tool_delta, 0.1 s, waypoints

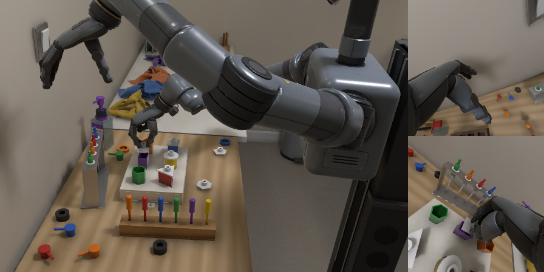R -157 634 1126, 0 100 1, -100 0 2, 10, tips 17 34 123, 25 61 125, 6 61 124, -14 43 56. L -248 303 805, 0 100 0, 98 0 20, 96, tips 17 13 122, 29 -106 123, 6 -107 125, -18 -107 121. Base. Camera 764, 3 47 88, 100 -6 0

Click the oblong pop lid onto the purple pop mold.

R504502506500500504490t502520492i499490497m500491496r500500500 L500501499500500500500 B501500500
